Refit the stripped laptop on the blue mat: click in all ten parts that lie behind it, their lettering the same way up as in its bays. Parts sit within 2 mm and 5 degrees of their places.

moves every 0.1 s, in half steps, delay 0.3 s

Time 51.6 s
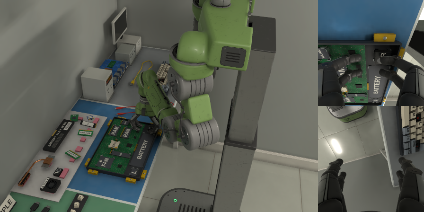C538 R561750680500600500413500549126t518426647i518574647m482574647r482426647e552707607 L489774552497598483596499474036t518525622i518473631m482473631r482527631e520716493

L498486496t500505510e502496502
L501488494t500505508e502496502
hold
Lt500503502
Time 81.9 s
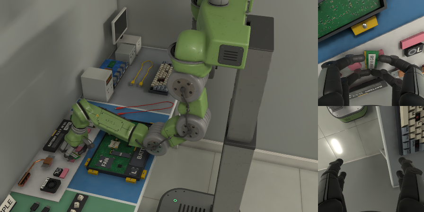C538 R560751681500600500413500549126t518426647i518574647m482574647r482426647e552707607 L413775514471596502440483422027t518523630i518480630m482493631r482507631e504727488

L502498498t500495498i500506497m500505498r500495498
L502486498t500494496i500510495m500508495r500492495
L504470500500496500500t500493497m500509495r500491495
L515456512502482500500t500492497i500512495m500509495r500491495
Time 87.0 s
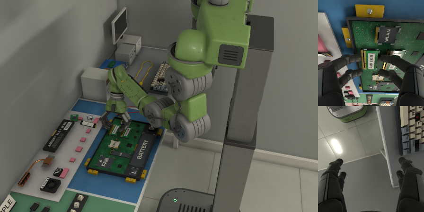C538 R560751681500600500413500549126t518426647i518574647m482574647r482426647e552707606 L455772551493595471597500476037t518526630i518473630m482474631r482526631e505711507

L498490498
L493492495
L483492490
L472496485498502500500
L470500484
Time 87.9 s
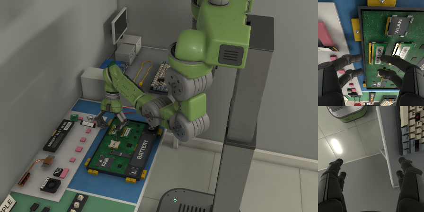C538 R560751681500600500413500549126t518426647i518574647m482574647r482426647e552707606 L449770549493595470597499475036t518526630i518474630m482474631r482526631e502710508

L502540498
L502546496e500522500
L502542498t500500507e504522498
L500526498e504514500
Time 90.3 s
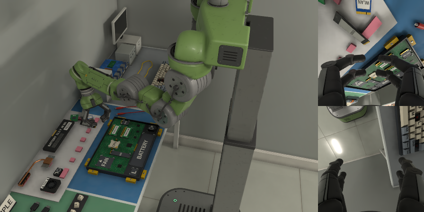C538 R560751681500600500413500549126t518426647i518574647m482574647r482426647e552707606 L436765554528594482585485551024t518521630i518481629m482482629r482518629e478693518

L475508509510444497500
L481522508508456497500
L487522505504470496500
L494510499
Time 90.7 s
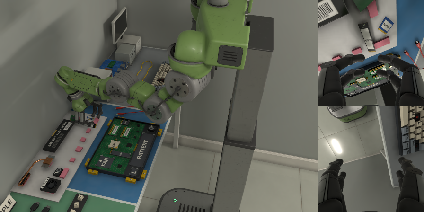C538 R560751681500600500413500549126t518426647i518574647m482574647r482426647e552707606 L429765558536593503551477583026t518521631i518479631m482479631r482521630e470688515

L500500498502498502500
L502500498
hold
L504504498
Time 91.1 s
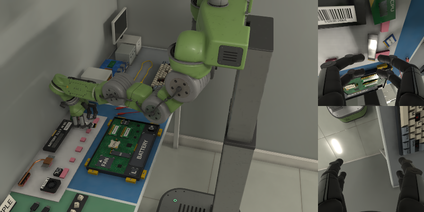C538 R560751681500600500413500549126t518426647i518574647m482574647r482426647e552707607 L426769559537592515529473592026t518521631i518479631m482479631r482521630e467689513

Re500498502 L506512501500502498500e495512506
L506518503500502496500
L504518504
L504516504500502498500
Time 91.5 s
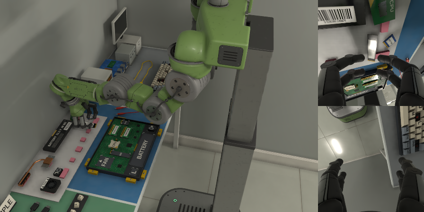C538 R560751681500600500413500549126t518426647i518574647m482574647r482426647e552707607 L426769559536592516529473592026t518521631i518479631m482479631r482521630e468690513

L504514502
L504510500
Le509524495
Le509524495
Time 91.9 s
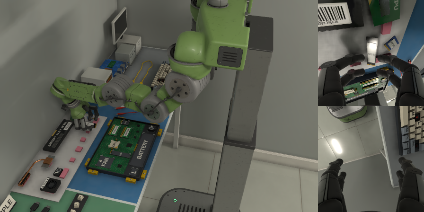C538 R560751681500600500413500549126t518426647i518574647m482574647r482426647e552707606 L427773561539591515530472591026t518521631i518479631m482479631r482521630e466692514

hold
hold
Li500499502
L502504498t500494500i500504501m500505500r500495500
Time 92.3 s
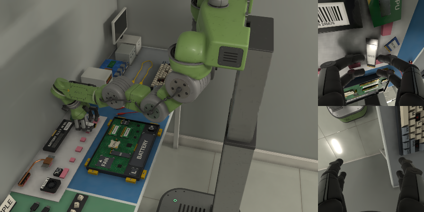C538 R560751681500600500413500549126t518426647i518574647m482574647r482426647e552707606 L427774561538591515530473591025t518521631i518479630m482479631r482521630e466694514

L502506498502498498500
L504506498m500505500r500495500
Lt500497500i500504501m500505500r500495500e500516500
Li500504501m500505500r500495500
Lt500497500m500505500r500495500
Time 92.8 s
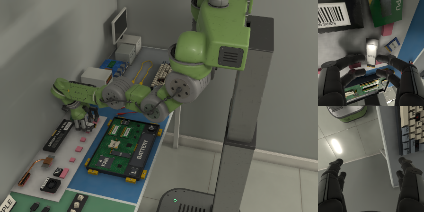C538 R560751681500600500413500549126t518426647i518574647m482574647r482426647e552707606 L426775561538591515530473592020t518517631i518481630m482482631r482518631e466695514

Lt500497500i500504501m500505500r500495500
Lt500496500i500504501m500505500r500495500
Lt500496500i500502501m500505500r500495500
L506506501t500496499i500499500m500505499r500495500
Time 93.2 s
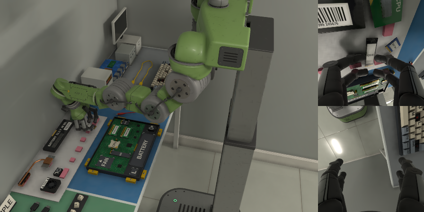C538 R560751681500600500413500549126t518426647i518574647m482574647r482426647e552707607 L426775561538591515529473592015t518513631i518482630m482488631r482512631e467695514

Lt500496499r500496500
Lt500496500m500503500
Lt500499500m500501499r500499499
Lt500500499i500504499m500505497r500495497
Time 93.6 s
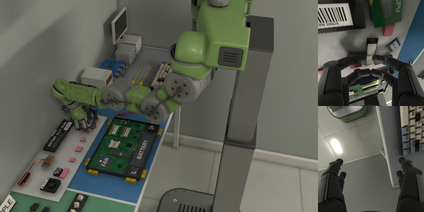C538 R560751681500600500413500549126t518426647i518574647m482574647r482426647e552707607 L426775561538591515529473592010t518509631i518483630m482493631r482507631e467695514

Lt500498497i500508498m500508495r500492495
Lt500496497i500510497m500510494r500490494
L506496499e502510498
L506480499502502498500m500509495r500491495e506512497
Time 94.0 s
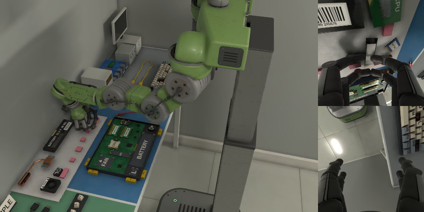C538 R560751681500600500413500549126t518426647i518574647m482574647r482426647e552707607 L426775561538591515529473592009t518506630i518481629m482493631r482506631e467696514

Re500498500 L507460493500512500500e506506499
L512446485500528502500t500500501i500500501m500507497r500494497e506492503
L517452476498544502500t500502501i500497502m500504498r500497498e507486507
L524470468496556504500t500501501
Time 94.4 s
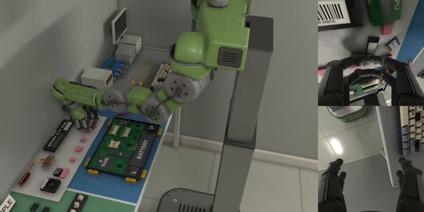C538 R560751681500600500413500549126t518426647i518574647m482574647r482426647e552707607 L427773561538591515530472591000t518503628i518489627m482494630r482505630e468697513

L526486469496564504500i500499500r500496497
L526494469496566504500t500497499i500504498m500507495r500493495
L526498467496566504500t500497498m500508494r500492494
L528500465496566504500r500492495
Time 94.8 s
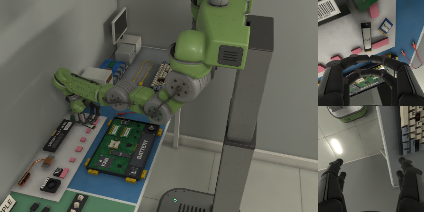C538 R560751681500600500413500549126t518426647i518574647m482574647r482426647e552706606 L430764556539592502557475578001t518504629i518488629m482494631r482506631e471696514

Re500502500 L528500465497566506500t500499500i500501500m500505497r500495497e545516493
L528500465497566506500t500502502i500497502m500502499r500498499
L530500467497566506500r500499499
L530502467499566506500t500501501i500498501m500502499
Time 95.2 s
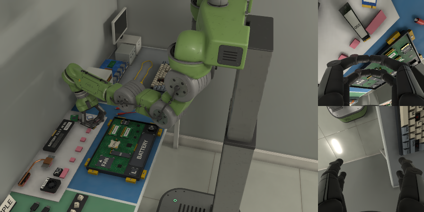C538 R560751681500600500413500549126t518426647i518574647m482574647r482426647e552706606 L435764549531593481589479541000t518502628i518489628m482494630r482506630e478699515

L528502465499564506500t500499499i500502499m500504497r500496497
L526502465499564506500t500497497i500505497m500507495r500493495
L528502463502566504500i500505497
L528502463502566504500m500506496
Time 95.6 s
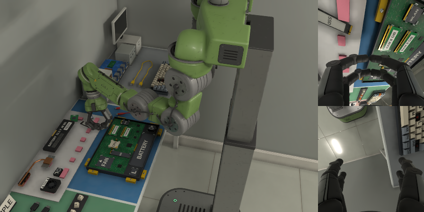C538 R560751681500600500413500549126t518426647i518574647m482574647r482426647e552707606 L441764541513594469598484493001t518504630i518487629m482494630r482507630e491706510

L526502463504566504500t500500501i500501500m500503498r500496498
L526500465504566504500t500502502i500497502m500500499r500499500
L526500465504564504500
L526502463504566504500i500498501
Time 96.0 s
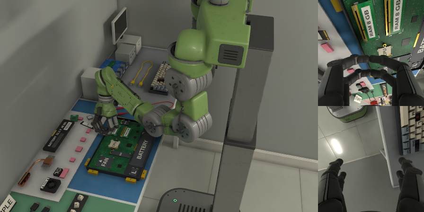C538 R560751681500600500413500549126t518426647i518574647m482574647r482426647e552707606 L446764534492595469583489446000t518503628i518490628m482494629r482506629e505718500

L526500463506566503500t500499499i500502499m500504498r500497498
L526500463506566503500t500497498i500505497m500507496r500494496
L524504463506566503500
L525508461506566503500
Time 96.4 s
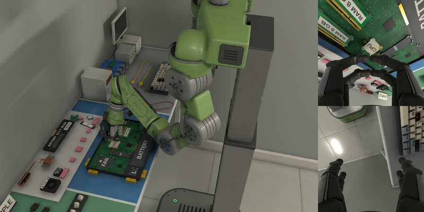C538 R560751681500600500413500549126t518426647i518574647m482574647r482426647e552707606 L452765526476595480547494412001t518504630i518487629m482493629r482506630e519728486

L522516466504560502500t500500499i500500501m500503498r500497498
L517528474502546502500t500502501i500497501m500501500r500501500
L510526483502530502500m500499500
L505514493t500500501i500499500m500501499r500499499
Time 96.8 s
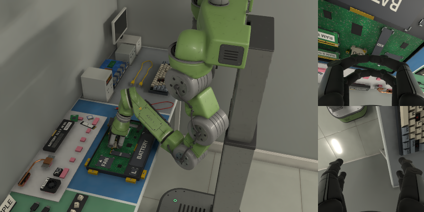C538 R560751681500600500413500549126t518426647i518574647m482574647r482426647e552707607 L457766519469595499499499400000t518503629i518490628m482494629r482506629e534731474

Lt500497499i500503499m500504497r500495497
L500500498t500497498i500505498m500506496r500494496
Lm500506497r500494497
L498502498500500496500
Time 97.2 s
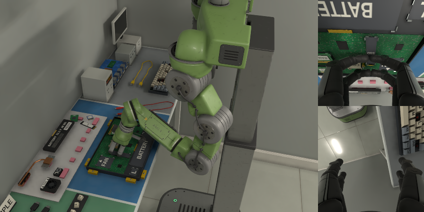C538 R560751681500600500413500549126t518426647i518574647m482574647r482426647e552707607 L459770515468594508475500403001t518504629i518487629m482493629r482507629e542731470

L496508500499500492500t500502501i500497501m500500501r500500501
L494512501497500490500
L494512501499500492500
L496510500t500499499i500502499m500503498r500497498
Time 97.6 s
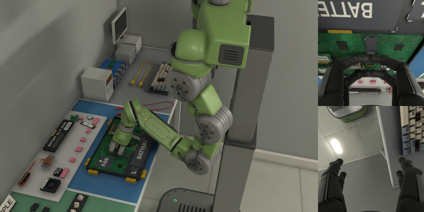C538 R560751681500600500413500549126t518426647i518574647m482574647r482426647e552707606 L459770515469595508475501403000t518503628i518490628m482494628r482506628e541731470

L500510498t500497498i500505498m500506496r500494496
L502508498
hold
Lm500506497r500494497
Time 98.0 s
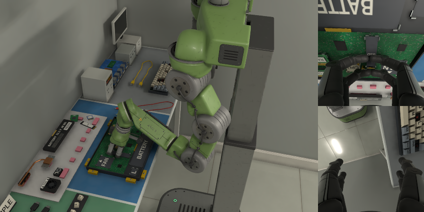C538 R560751681500600500413500549126t518426647i518574647m482574647r482426647e552707606 L458773516475596507475501403001t518504629i518487629m482493629r482507629e538732473

L500504496m500507497r500493497
Lr500492497
Lm500508497
R500500498 L500502498
R500508498e500510500 Lm500509496r500491496e498510502
R500518498e500522500 Le496520504
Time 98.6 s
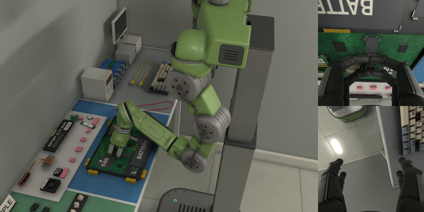C538 R560751681500600500413500549126t518426647i518574647m482574647r482426647e552707606 L458774516475596507475501403000t518502627i518490628m482494629r482506629e538732473

R500524498e500528500 Le494524503
R500524498e500526500 Lm500510495e494524503
R500522498e500522498 Le496520504
R500514498e500516500 L500504498r500490495e498512502
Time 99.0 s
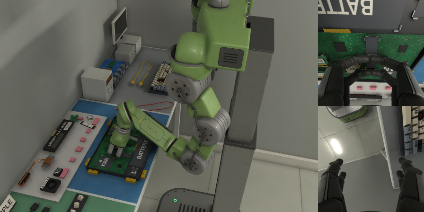C538 R560754681500600500413500549126t518426647i518574647m482574647r482426647e552709607 L458774516475596507475501403000t518502627i518490628m482494630r482506630e538734473

Re500506500 Le498506502
hold
L500504498500500500500
hold
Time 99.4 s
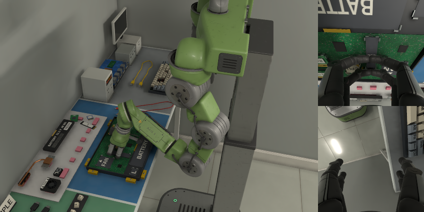C538 R560758681500600500413500549126t518426647i518574647m482574647r482426647e552714607 L458774516475596507475501403000t518502627i518490627m482494631r482506631e537738474

hold
L495480506500508500500t500500501i500501500m500509495r500491495
L486460517500518500500t500508502i500496501m500500497r500501497
L470464537500536502500t500517502i500489502m500487499r500513499
L458480554500554502500t500521503i500486502m500481500r500519500
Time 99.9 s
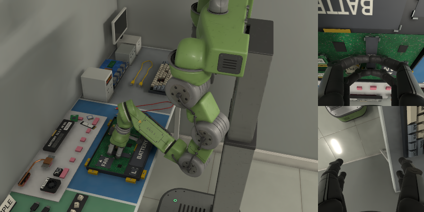C538 R560758681500600500413500549126t518426647i518574647m482574647r482426647e552714607 L458774516475597507475501403000t518502628i518490628m482494631r482506631e536738474

L459490560502564500500t500516503
L470496555502566500500
L480500548502566502500t500503500
R500498496 L487500545504566502500t500500499
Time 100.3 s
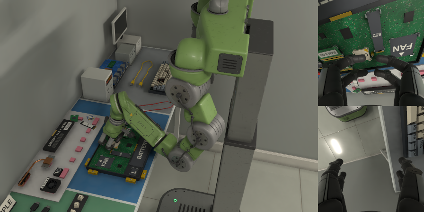C538 R560758681500600500413500549126t518426647i518574647m482574647r482426647e552714607 L451767526478596515445500416025t518520631i518479630m482482630r482518630e527738479

L483498546504566502500
L476498550502566500500
L474498553502566500500
L472498555504564500500
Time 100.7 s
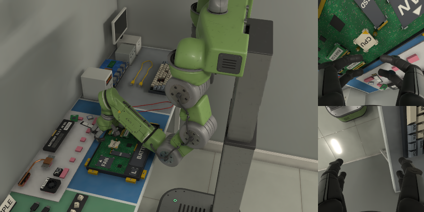C538 R560758681500600500413500549126t518426647i518574647m482574647r482426647e552714606 L447767537488596525411501454034t518525631i518475630m482475631r482525631e517738485

L469498557504564500500
L470498555504566500500
L470498555504566502500
L470498555502566502500
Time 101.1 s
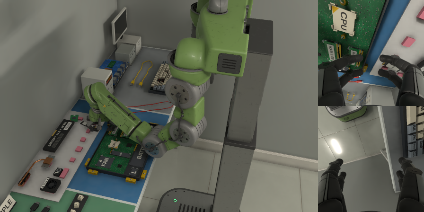C538 R560758681500600500413500549126t518426647i518574647m482574647r482426647e552714606 L441767550502596529400501503034t518525631i518475630m482475631r482525631e503735493

L471498557502566500500
L469498557504564500500
L469498557504564500500
L472500555502562500500
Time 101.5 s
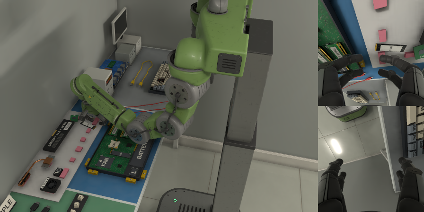C538 R560758681500600500413500549126t518426647i518574647m482574647r482426647e552714606 L434767563517595526414501551034t518525631i518475630m482475631r482525631e488728504

L479510546502552500500
L484520530502536502500
L492516513502518502500
hold
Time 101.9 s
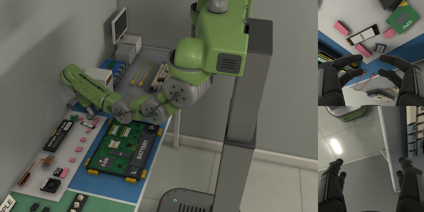C538 R560758681500600500413500549126t518426647i518574647m482574647r482426647e552714606 L428768575529594516448501585034t518525631i518475630m482475631r482525631e474715518

hold
hold
L500510496500498502500
L500522496500498504500
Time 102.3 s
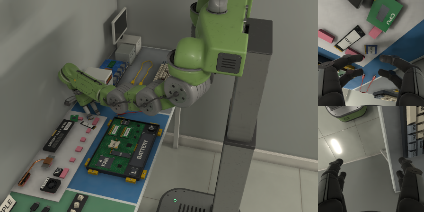C538 R560758681500600500413500549126t518426647i518574647m482574647r482426647e552714606 L427770578531594513459501591034t518525631i518475630m482475631r482525631e469707523

L500524496
L500520496
hold
L502502498
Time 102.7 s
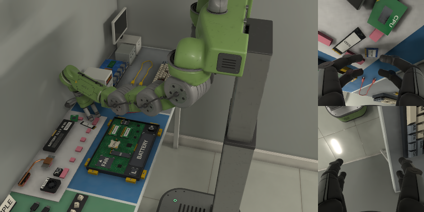C538 R560758681500600500413500549126t518426647i518574647m482574647r482426647e552714606 L426774578529595513458500591034t518525631i518475630m482475631r482525631e469709523

hold
hold
L504500496502500498500t500497500i500502501m500503500r500497500
L506502497502500496500t500495500i500504501m500505500r500495500
Li500504501m500505500r500495500
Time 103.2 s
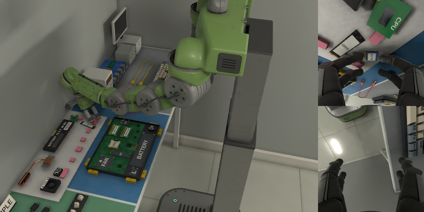C538 R560758681500600500413500549126t518426647i518574647m482574647r482426647e552714606 L426776578529595513458500591033t518525631i518475630m482475631r482525631e469709523

L504502498t500497500i500505500m500505500r500495500
Lt500498500i500505500m500505500r500495500
Lt500498500i500505500m500505500r500495500
Lt500502500i500500501m500505500r500495500
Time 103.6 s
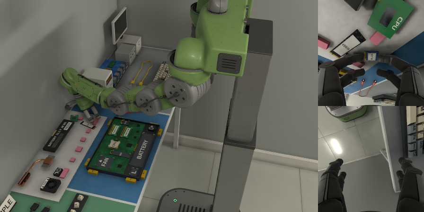C538 R560758680500600500413500549126t518426647i518574647m482574647r482426647e552714606 L426775578530594514458500591027t518520631i518477631m482480631r482520631e469708523

Lm500505500r500495500
Lm500505500r500495500
Lm500505500r500495500
Lm500505500r500495500
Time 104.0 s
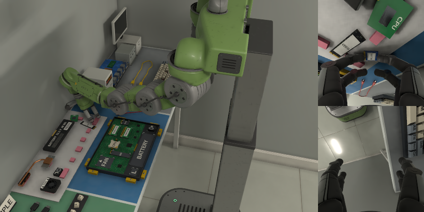C538 R560758681500600500413500549126t518426647i518574647m482574647r482426647e552714606 L426775578530594514458500591025t518520631i518479631m482485631r482515631e469708523

Lm500505500r500495500
Lm500505500r500495500
Lt500496500i500503499m500502499r500498499
Lt500493499i500507498m500504497r500496497
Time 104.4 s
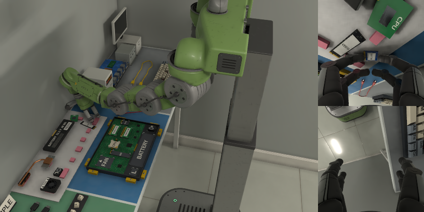C538 R560758681500600500413500549126t518426647i518574647m482574647r482426647e552714606 L426775578530594514458500591026t518521631i518479631m482491631r482509631e469708523

Lt500491497i500510496m500507495r500492495
Li500511496m500508495r500492495
hold
L504500496
L504488496500498500500
L506474497500494500500
L511456495500476500500t500494497i500508496m500505497r500496497
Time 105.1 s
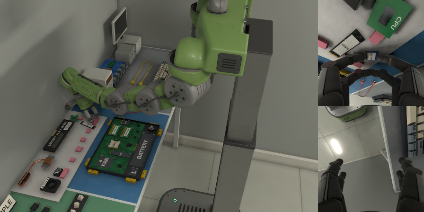C538 R560758681500600500413500549126t518426647i518574647m482574647r482426647e552714606 L426775578530594514458500591023t518519631i518479631m482494630r482506630e469708523

L517450490500456500500t500495497i500507497m500504498r500496498
L522462484500442500500i500508496
L524480485500434498500t500494497i500509496m500505497r500495497e542552467
L526492487500432498500i500510495m500506496r500494496e544552467
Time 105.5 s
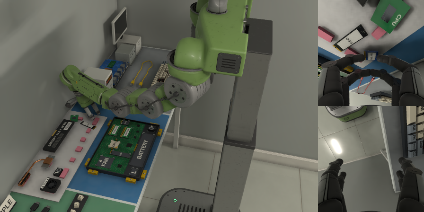C538 R560758681500600500413500549126t518426647i518574647m482574647r482426647e552714606 L427770578528595516451500587023t518519631i518480631m482494630r482506630e471712521

L524498487500432498500t500493496i500511495m500507496r500493496
L524498487500432498500
L526500487500432498500
L526500487500432498500
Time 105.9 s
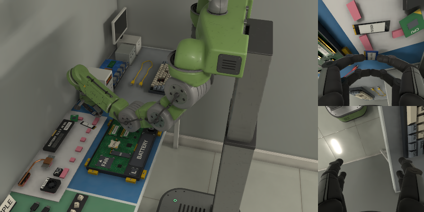C538 R560758680500600500413500549126t518426647i518574647m482574647r482426647e552714606 L432765576517595528416499554023t518519631i518480631m482494629r482506630e481723513

L526500487500432500500
L526500487498434500500
L525500489500434498500
L525498489500432500500
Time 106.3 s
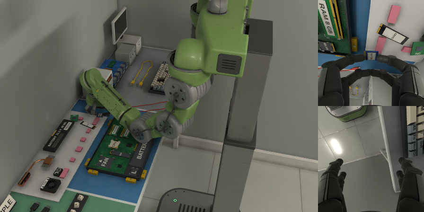C538 R560758681500600500413500549126t518426647i518574647m482574647r482426647e552714606 L437765573502594533400500505023t518519631i518480631m482494629r482506630e492731507

L525498489500432500500
L523500489500432500500
L523500489500432500500
L523500489500432498500
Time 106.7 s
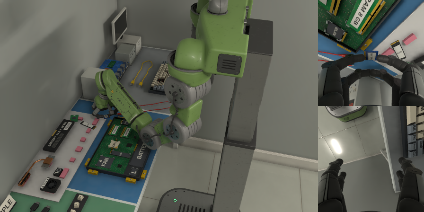C538 R560758681500600500413500549126t518426647i518574647m482574647r482426647e552714606 L442765571485595529411500455023t518519631i518480631m482494629r482506630e502735503

L523500489500432498500
L523500491500432500500
L523498491500432500500e506494515
L523498489498430500500e502494518
